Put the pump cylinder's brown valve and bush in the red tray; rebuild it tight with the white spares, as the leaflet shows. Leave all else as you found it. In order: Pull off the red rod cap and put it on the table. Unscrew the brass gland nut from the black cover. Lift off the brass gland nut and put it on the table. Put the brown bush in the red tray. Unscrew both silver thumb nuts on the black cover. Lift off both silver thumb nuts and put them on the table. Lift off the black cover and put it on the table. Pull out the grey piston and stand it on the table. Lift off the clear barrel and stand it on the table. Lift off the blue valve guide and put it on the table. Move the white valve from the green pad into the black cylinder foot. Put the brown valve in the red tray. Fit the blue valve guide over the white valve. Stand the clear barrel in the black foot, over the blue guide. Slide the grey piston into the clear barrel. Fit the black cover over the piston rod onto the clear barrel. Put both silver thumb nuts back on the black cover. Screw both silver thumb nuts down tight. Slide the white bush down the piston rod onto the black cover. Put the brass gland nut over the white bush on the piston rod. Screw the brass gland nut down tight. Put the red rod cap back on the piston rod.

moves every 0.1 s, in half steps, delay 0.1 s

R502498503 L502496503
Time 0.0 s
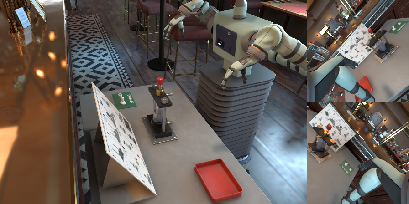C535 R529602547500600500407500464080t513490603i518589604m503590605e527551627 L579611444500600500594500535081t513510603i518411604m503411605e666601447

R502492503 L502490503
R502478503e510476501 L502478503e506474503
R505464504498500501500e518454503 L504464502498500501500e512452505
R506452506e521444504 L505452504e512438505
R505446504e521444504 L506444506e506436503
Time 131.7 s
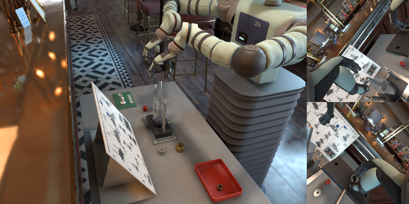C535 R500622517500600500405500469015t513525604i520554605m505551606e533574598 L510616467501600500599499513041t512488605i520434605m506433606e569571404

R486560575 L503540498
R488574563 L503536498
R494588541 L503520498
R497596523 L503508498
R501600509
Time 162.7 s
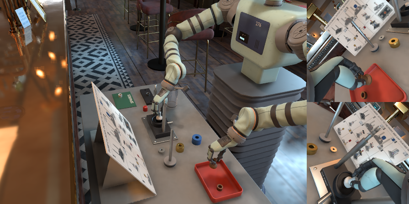C535 R510664468500600500421500439007t512528604i520548605m506548605e529603556 L559665397500600500595500531007t512473605i520453605m505455606e629575370

hold
R500504500 L504520500
R500510500 L507544500
R500512500500498500500 L505550501
R499512503e500500496 L501546502500500500500
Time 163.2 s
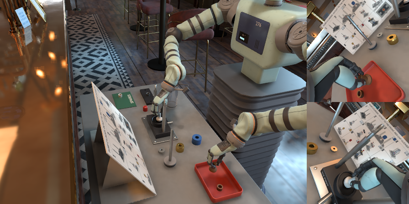C535 R510666468500600500421500438007t512528604i520548605m506548605e529604555 L560671397500600500595500531007t512473605i520453605m505455606e629579370

R500510504 L501534502
R499510503 L502518503
R501512502 L502506503500500500500
R504510502
R504506502
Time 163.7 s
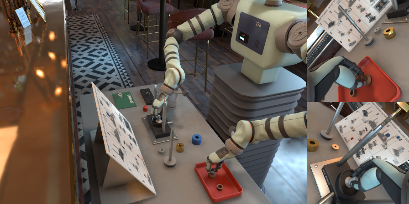C535 R510670468500600500422500438007t512528604i520548605m506548605e530605554 L560678397500600500595500531007t512473605i520453605m505455606e627585372

R501500502
Rt501508498m499495498 L501498502
Ri499497499m499494497
Rt501505499i500499500m499496499 Lt500493498i499504498m500502499
Rt500502500m500499500 Lt500498500i500501500m500501500
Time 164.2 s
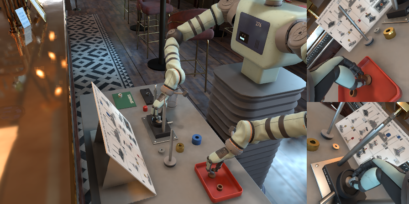C535 R510671468500600500422500438007t513528604i520548605m505548605e530605554 L560679397500600500595500531007t512473605i520453605m505455606e627586372

Rt500499500i500501500m501501500 Lt500501500i500499500m500499500
Rt500499500m501502500 Lt500502500i500499500m500499500
Rt500498500i500502500m501502500 Lt500502500i500498500m500498500
Rt500498500i500503500m500503500 Lt500502500i500498500m500497500
Rt500494500i500507500m500507500 Lt500505500i500493500m500493500
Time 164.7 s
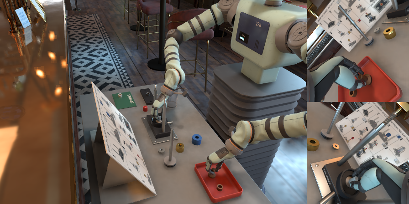C535 R510671468500600500422500438011t513526605i520549605m506550605e530605554 L560679397500600500595500531011t512476605i520451606m505453606e627586372

Rt500489500i500512500m500512500 Lt500509500i500489500m500486500
Rt500485500i500516500m500516500 Lt500514499i500485499m500482499
Rt500483499i500518500m500518500 Lt501516499i500483499m500481499
Rt500482500i500519500m499518500 Li500486500m500486500
Rt500484500i500516500m499516500 Lt500506500m500492500
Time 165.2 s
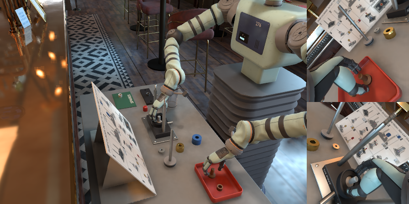C535 R510671468500600500422500438048t513509605i520569605m506570605e530605554 L560679397500600500595500531046t513491604i520432605m505432605e627586372

Rt500490500
Rm500505500
hold
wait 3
R502494503 L501494502
R502476503 L501476502
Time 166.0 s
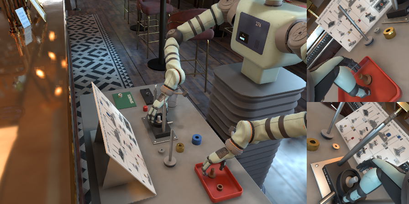C535 R510671468500600500422500438074t512496605i520582605m505583605e530605554 L560679397500600500595500531055t512495604i520427606m505427605e627586372

R501454502500502500500 L500458504
R505438504500504500500 L501448513
R515430510500506500500e484468509 L497448527
R536440518500510500500 L494466545
R554458529500512500500 L489488564e467522508
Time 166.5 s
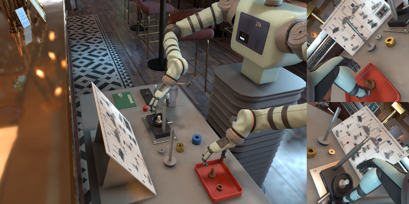C535 R512657469499600500419500441074t512496605i520582605m505583605e527600556 L559668401500600500595500531055t512495604i520427606m505427605e628580370

R563478544500514500500 L488502582e453540514
R564490557501516497500 L488510593e448556521
R549492576502516499500 L485510601e445564528
R529488589502516499500 L485510601e442566536
R517486599502516499500 L486510599e445566544
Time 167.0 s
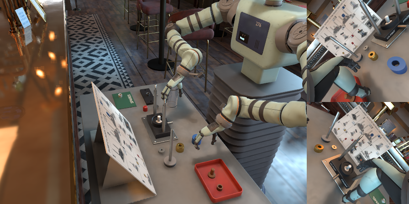C535 R526652484499600500412499453074t513496605i520582605m505583605e529601566 L555670425500600500595500531055t512495604i520427606m505427605e616591375

R508484604500516500500 L486510594e449562548
R506484605500516500500 L491506575e460548542
R506486601502516499500 L494504552
R505488580502512499500 L497504527
R505492555502508499500
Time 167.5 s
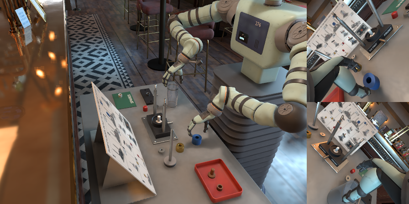C535 R528648511500600499406499466074t513496605i520582605m505583605e534596590 L551673445500600500595500531055t512495604i520427606m505427605e604606386

R505498527 L502500499
R502500508 L502500499
R501502502
hold
hold
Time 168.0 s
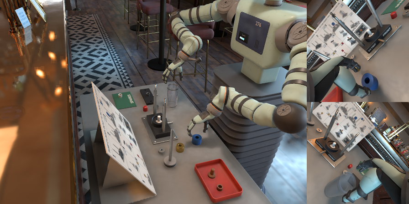C535 R528648516500600500405500468074t513496605i520582605m505583605e536593597 L551673445500600500595500531055t512495604i520427606m505427605e604607387

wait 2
L502498499
R503498498 L502498496
hold
R502496499
hold
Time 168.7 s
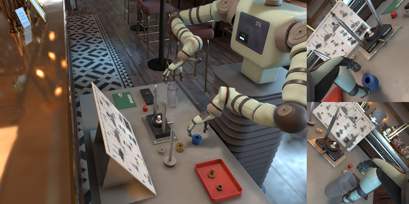C535 R528648516500600500405500468074t513496605i520582605m505583605e536594597 L552673444500600500595500531055t512495604i520427606m505427605e604607387

hold
L504512502
L505528504
L504534502
L504530502
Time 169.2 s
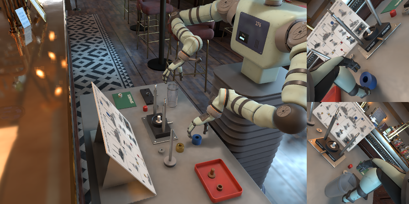C535 R528648516500600500405500468074t513496605i520582605m505583605e536594597 L552677445500600500595500531055t512495604i520427606m505427605e604609388

L503520501
L503508501
hold
L500498500
hold
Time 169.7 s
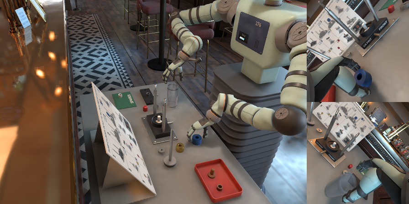C535 R528648516500600500405500468074t513496605i520582605m505583605e536594597 L552682445500600500595500531055t512495604i520427606m505427605e605611389

hold
L503498501
Le495494499
hold
hold
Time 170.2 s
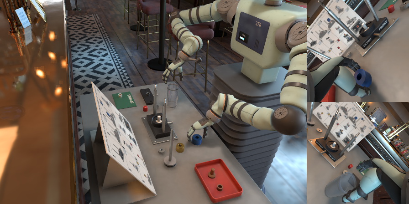C535 R528648516500600500405500468074t513496605i520582605m505583605e536594597 L552682445500600500595500531055t512495604i520427606m505427605e605611389

Lt500497500i500502500m500503500
Lt500494500i500504500m500505500
Lm500505500
Lt500495500i500504500m500505500
Lt500496500i500505500m500505500
Lt500496500i500505500m500505500
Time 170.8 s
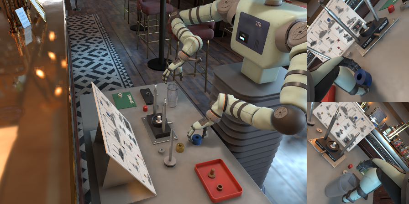C535 R528648516500600500405500468074t513496605i520582605m505583605e536594597 L552682445500600500595500531045t512489604i520431606m505432606e604611389

Lt500496500i500505500m500505500
Lt500496500i500506500m500503500
Lt500501500i500506500m500500499
Lt500499500i500501500m500502500
Lt501494499i499502499m500504499
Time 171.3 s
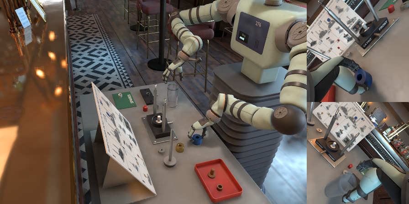C535 R528648516500600500405500468074t513496605i520582605m505583605e536594597 L552682445500600500595500531038t512487605i521437606m505436606e604611389

Lt501490499i499502499m500505499
Lt501492499m500503499
Lt501492499i500503500m500504499
hold
Lt500492499
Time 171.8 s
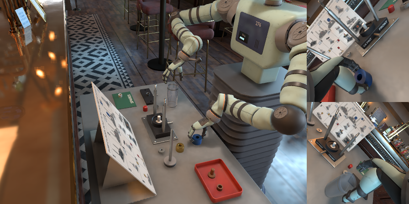C535 R528648516500600500405500468074t513496605i520582605m505583605e536594597 L552682445500600500595500531036t513486604i520437605m505437605e604611389

Li499504499
L502494499
L501474502t500491499
L497452506
L485440518m500505499
L473438532t500490499i500505500e461488513
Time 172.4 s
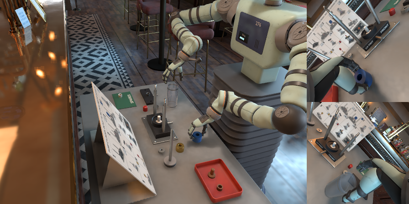C535 R528648516500600500405500468074t513496605i520582605m505583605e536594597 L552677446500600500595500531036t513486604i520437605m505437605e604609388

L459442549i500505499e446494530
L449446560t500489498e438500544
L444446566m500506498e435498552
L442446567e436494556
L439450559e440488556
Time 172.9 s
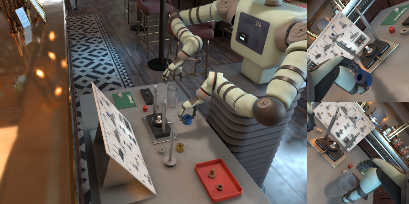C535 R528648516500600500405500468074t513496605i520582605m505583605e536594597 L539662459500600500595500531036t512486604i520437605m505437605e590608397

L436456549e446484550
L428468528e456478540
R502498499 L421482507
L424498494
L440516489
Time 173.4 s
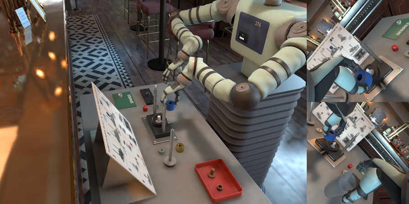C535 R528648516500600500405500468074t513496605i520582605m505583605e536594597 L519652469501600500595499531036t512486604i520438605m505438605e576603410

L462528490
L484534493
L498528497
L502514499
L502504499
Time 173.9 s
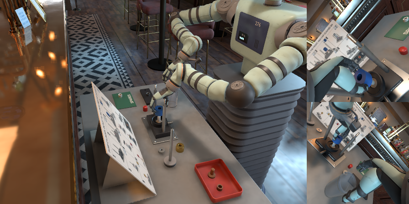C535 R528648516500600500405500468074t513496605i520582605m505583605e536594597 L510660468501600500595499531036t512486604i520438605m505438605e574604414

L503500498
L503500498
hold
hold
hold
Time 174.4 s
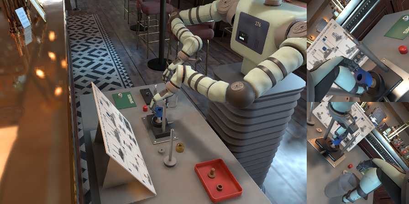C535 R528648516500600500405500468074t513496605i520582605m505583605e536594597 L510661468500600500595500531036t512486604i520438605m505438605e575605414

R503510498 L502502496
R502524496500502500500 L502508496
R502530496e502514492 L502512496
R503530498 L502514499
R503530501 L502518499
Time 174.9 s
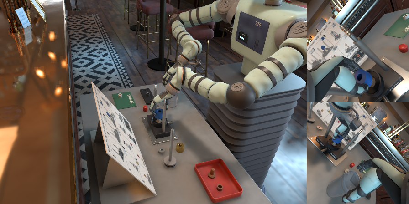C535 R528654516500600500405500469074t513496605i520582605m505583605e537596596 L510664467500600500595500531036t512486604i520438605m505438605e575606414

R503526501 L503524501
R502516499 L503520501
R502506499 L503514501
R502500499 L502508499
hold
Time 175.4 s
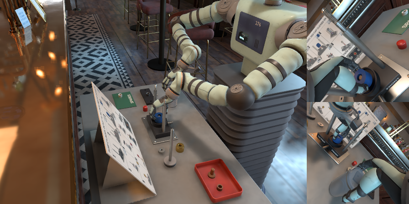C535 R528660516500600500405500469074t513496605i520582605m505583605e538599596 L510669468500600500595500531036t512486604i520438605m505438605e576608416

hold
Rt500502500i500497500m500497500 Lt501492499i499503500m500504499
R502498499t500504500i500495500m500495500 Lt500497500i500501500m500501500
Rt500504500i500495500 Lt500501500i500499500m500499500
Rt500504500i500495500m500495500 Lt500501500i500499500m500499500
Rt500504500i500495500m500495500 Lt500502500i500498500m500498500
Rt500504500i500495500m500495500 Lt500502500i500498500m500498500
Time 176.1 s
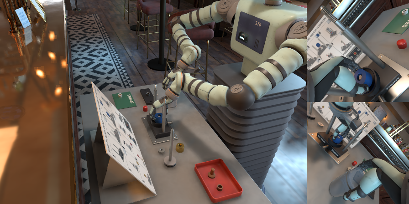C535 R528660516500600500405500469064t513500605i520577605m505578605e538600596 L509670468500600500595500531039t512487604i520436605m505436605e576609416

Rt500504500i500495500m500495500 Lt500506500i500494500m500494500
Rt500504500i500495500m500495500 Lt500507500i500492500m500492500
Rt500501500i500499500m500495500 Lt500505500
Rt500501500i500499500m500499500 Lm500496500
Rt500506500i499497500m500499499
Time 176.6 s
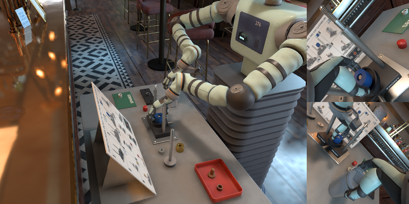C535 R528660516500600500405500469055t513503605i520571605m505571605e538600596 L509670468500600500595500531053t512494604i520428605m505429605e576609416

Rt500511500i499495500m500497499
Rt500512500m500495499
Rt501512500i500494500m500494500
Ri500493500
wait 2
L503474501e493486492
R504494500 L503448501e489474485
R503472498 L502426499500502500500e489468481
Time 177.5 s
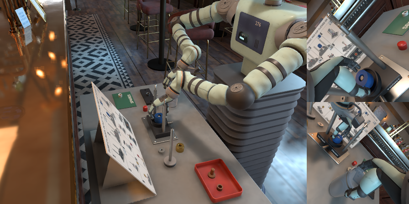C535 R528660516500600500405500469053t513505605i521570605m505571606e538600596 L510666468500600500595500531055t512494604i520427605m505427605e576607416

R501448490 L502408499500504500500e488460479
R502438471 L503398498e484454481
R500436449 L504392495500504500500
R499442427 L504394484
R499446412 L508402465499506498500
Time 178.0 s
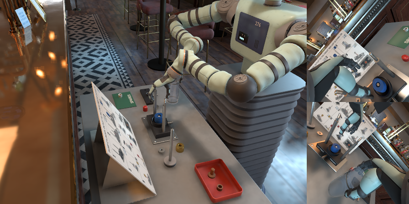C535 R528646508500600500405500469053t513505605i521570605m505571606e534596590 L510640467499600500596501528055t512494604i520427605m505427605e572596410

R500446405e461484395 L515428438499508498500
R501444402 L518458413500508500500
R495448405 L521488397500506500500
R488452412 L522506395500506500500
R465464425 L523514396499508498500
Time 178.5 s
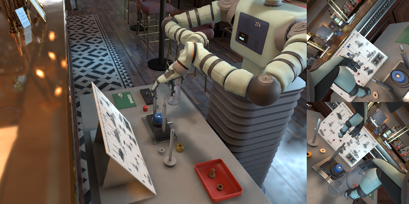C535 R526633482500600500405500469053t513505605i521570605m505571606e524592563 L514628446499600500598501522055t512494604i520427605m505427605e581587394

R442478441 L521514397499508498500
R433496458 L519514398500506500500
R438512474 L518514404500506500500
R460530487 L515510424
R479538496 L512506446500502500500
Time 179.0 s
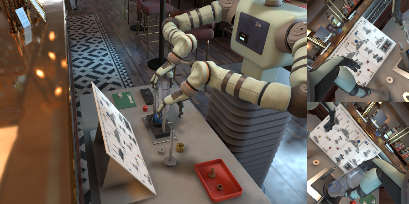C535 R511632468501600501405501469053t513505605i521570605m505571606e524590550 L519633418500600500599500515055t512494604i520427605m505427605e602586379

R492528502 L508502474500502500500
R499514505 L504502495
R500506504
hold
L501498502
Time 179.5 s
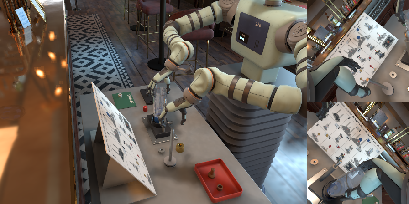C535 R510638468500600500405500469053t513505605i521570605m505571606e525594550 L520634412500600500599500514055t512494604i520427605m505427605e607585376

hold
hold
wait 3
R501496506 L501496506
hold
hold
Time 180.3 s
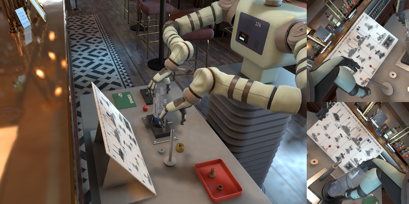C535 R510638468500600500405500469053t513505605i521570605m505571606e525594550 L520635413500600500599500514055t512494604i520427605m505427605e607585376

hold
R501504502 L503510505t500494500i500506500m500506500
R499510503 L502524508t500488500i500512500m500511500
R500512504 L504532507t500488500i500512500m500512500
R500514504 L503534505t500499500i499501500m500501500
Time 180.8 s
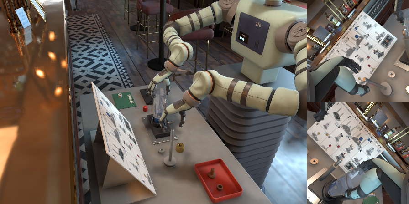C535 R509640468500600500405500469053t513505605i521570605m505571606e526595551 L520638413500600500599500514040t512487605i521435605m505434605e606587377

R503522501 L502532503t501495499i499502499m500502499
R503528498 L501528502t500497500i500503500m500504500
R502524499 L501518502m500505500
R503516501 L502508503t500501500i500499500m500499500
R502506503 Lt500495499i500502499m500502499
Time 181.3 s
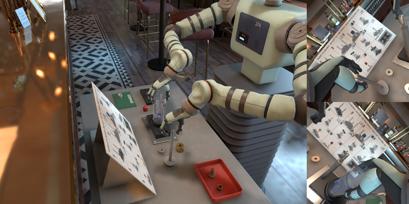C535 R509647467500600500405500469053t513505605i521570605m505571606e527598550 L520646414500600500599500514029t513482604i520440605m505440605e607592378

R502500503 Lt500498500i500501500m500501500
Lt500497500m500502500
Lt501495499i499503500m500503500
L501498502t500501500i500501500m500501500
hold
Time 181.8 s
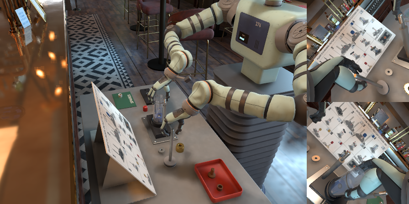C535 R510647468500600500405500469053t513505605i521570605m505571606e527599550 L520647414500600500599500514023t513477604i520442605m505442605e607593378

hold
hold
Rt500506500i499497500m500497499 L503496501t500496500i500504500m500504500
Rt500499500i500499500m500499500 L502496499
Ri500501500m500501500 Li500504500m500504500
Rt500499500i500502500m500502500 Lt500497500i500504500m500504500
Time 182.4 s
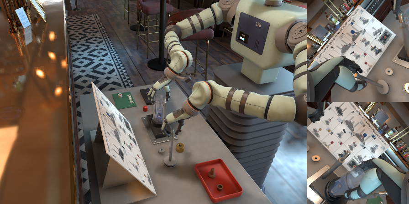C535 R510647468500600500405500469055t513503605i520571605m505571605e527599550 L520647413500600500599500514019t513477604i520445605m505445605e607593378

Rt500499500i500503500m500503500 Lt500497500i500504500m500504500
Rt500498500i500503500m500503500 Lt500497500i500504500m500504500
Rt500491500i500510500m500510500 Lt500497500i500504500m500504500
Lt500497500i500504500m500504500
Rt500496500 Lt500497500i500504500m500504500
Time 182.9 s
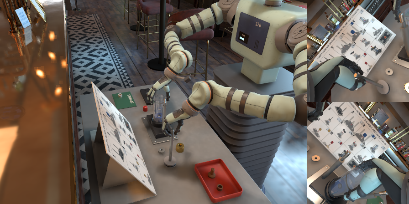C535 R509647468500600500405500469069t513497605i521579606m505578606e527599550 L520647413500600500599500514009t513473604i520451605m505451605e607593378

Rt500501500 Lt500496500i500505500
Lt500501500m500499500
Lt500496499i499502499m500502499
Lt501490497i498503498m500505498
hold
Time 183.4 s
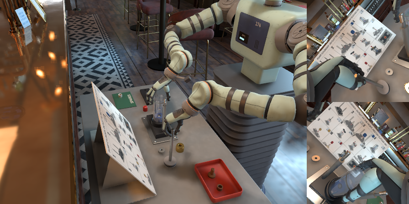C535 R510647468500600500405500469073t513496605i521582606m505582605e527599550 L520647413500600500599500514006t513472604i520454605m505452605e607593378

Li499504499
Lm499505498
Li499505498
hold
Li499504498
hold
Lt500491497
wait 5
R502494503 L501494502
R501492502 L501490502
R501486502 L502482503
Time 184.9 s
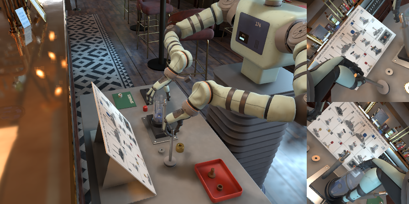C535 R510647468500600500405500469073t513496605i521582606m505582605e527599550 L520647413500600500599500514004t513470604i520454605m505453605e607592378

R502480503 L502472503
R501472506 L502458503e496472493
R500466512 L501444502
R499464519 L502430503
R498464524 L502418503
